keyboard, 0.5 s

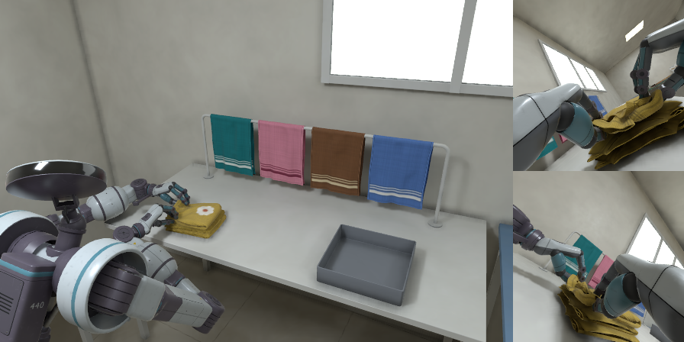R -422 952 1485, 55 58 60, 40 -81 43, 1, tips 19 45 154, 28 66 156, 6 67 156. L -384 953 1614, 78 58 -23, -56 81 16, 0, tips 25 -45 153, 31 -67 155, 6 -60 153. Base. Camera 1816, -2 44 90, 100 4 0

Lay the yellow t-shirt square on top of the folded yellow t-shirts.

R> d4 r7 w3 z29 thumb -3 -43 11 index 1 37 6 middle -1 27 4 L> d6 r8 s2 z30 thumb -4 40 10 index 1 -35 7 middle -1 -26 4
